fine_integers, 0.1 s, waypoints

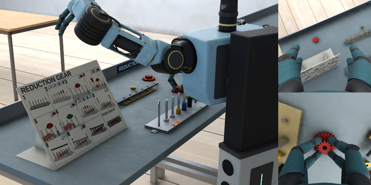R 602 -199 26, 0 0 -100, 71 70 0, 12, tips 19 -14 130, 19 14 130, -19 14 130, -19 -14 130. L 488 382 402, 47 0 -88, 0 -100 0, 112, tips 19 66 131, 19 -66 131, -19 -66 131, -19 66 131. Base. Camera -1076 1028 733, 81 -48 -34, -51 -86 0
60177,-19899,2603,12102,28990,71,1200,1929,-1383,12986,1857,1437,13032,-1857,1404,13018,-1857,-1443,12983,48760,38187,40246,-30479,-18,-7536,11170,1857,6609,13105,1857,-6611,13103,-1857,-6610,13103,-1857,6612,13102,0,0,0

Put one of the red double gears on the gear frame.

58934,-18904,6413,12105,28984,-44,0,1873,-111,12418,1857,-592,12052,-1857,-573,12050,-1857,408,12111,48731,38220,40241,-30537,-49,-7550,11170,1857,6609,13105,1857,-6611,13103,-1857,-6610,13103,-1857,6612,13102,-6,72,-9
